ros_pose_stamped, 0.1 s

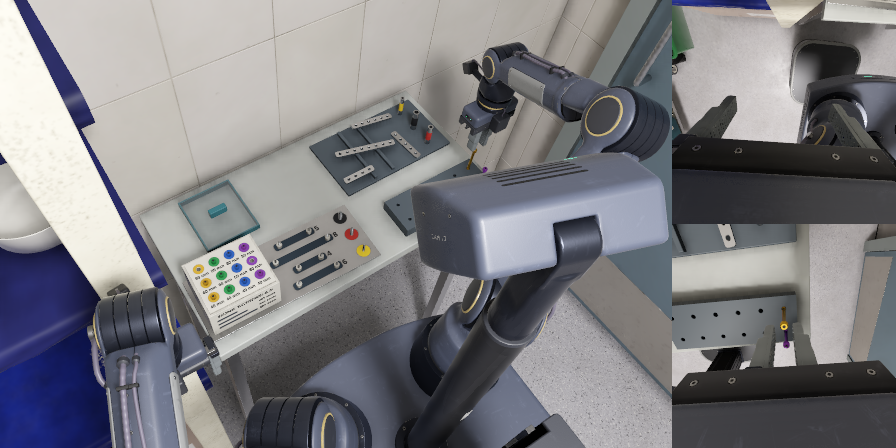R 417 -459 979, 0 0 -100, 2 -100 0, 20. L 190 311 1124, 0 0 -100, 0 -100 0, 110. Base. Camera -126 276 1944, 45 -31 -84, -52 -85 4
right_pose: {position: {x: 0.4167, y: -0.4586, z: 0.9790}, orientation: {x: 1.000, y: 0.010, z: -0.001, w: 0.002}}
right_gripper: {position: 0.0200}
left_pose: {position: {x: 0.1905, y: 0.3113, z: 1.1238}, orientation: {x: -1.000, y: 0.000, z: 0.001, w: 0.001}}
left_gripper: {position: 0.1100}
base: {forward: 0.0000, left: 0.0000, turn_left: 0.000}

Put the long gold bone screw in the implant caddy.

right_pose: {position: {x: 0.4162, y: -0.4585, z: 0.9703}, orientation: {x: 1.000, y: 0.009, z: -0.001, w: 0.002}}
left_pose: {position: {x: 0.1904, y: 0.3112, z: 1.1238}, orientation: {x: -1.000, y: 0.000, z: 0.000, w: 0.001}}
